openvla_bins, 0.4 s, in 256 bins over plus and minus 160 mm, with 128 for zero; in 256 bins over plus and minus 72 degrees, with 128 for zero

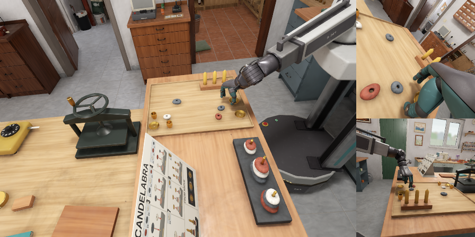R 252 -101 993, 9 69 72, -46 -61 64, 58, tips 15 11 122, 23 84 123, 6 84 123, -9 32 78, -18 33 71. Base. Camera 1532, -9 -69 -72

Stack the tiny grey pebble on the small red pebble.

111 156 142 128 130 131 135 128 131 128 128 125 128 128 125 128 128 128 128 128 128 128 128 128 128
